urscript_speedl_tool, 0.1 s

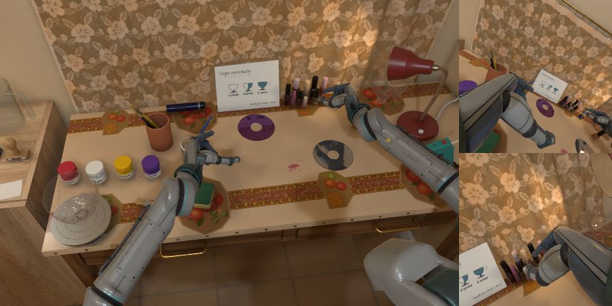R 279 793 910, -71 46 53, 53 -15 84, 6, tips 15 30 122, 15 65 123, 7 36 87, -9 32 78, -18 32 70. L -31 725 644, 76 37 53, 57 0 -82, 62, tips 15 8 122, 15 -101 119, 7 -36 86, -9 -32 78, -18 -32 70. Camera 1654, -1 76 65, 100 2 0

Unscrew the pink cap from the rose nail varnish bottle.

speedl(in_tool([0.030, 0.007, 0.146, 0.12, -0.10, -0.03]), a=5) # right
rq_move(241) # right
set_thumb([0.000, 0.000, 0.000]) # right
set_index([0.000, 0.000, 0.000]) # right
set_middle([0.000, 0.000, 0.000]) # right
set_ring([0.000, 0.000, 0.000]) # right
set_little([0.000, 0.000, 0.000]) # right
speedl(in_tool([0.000, 0.000, 0.000, 0.00, 0.00, 0.00]), a=5) # left
rq_move(101) # left
set_thumb([0.001, -0.013, -0.009]) # left
set_index([0.000, 0.021, -0.003]) # left
set_middle([0.000, 0.000, 0.000]) # left
set_ring([0.000, 0.000, 0.000]) # left
set_little([0.000, 0.000, 0.000]) # left
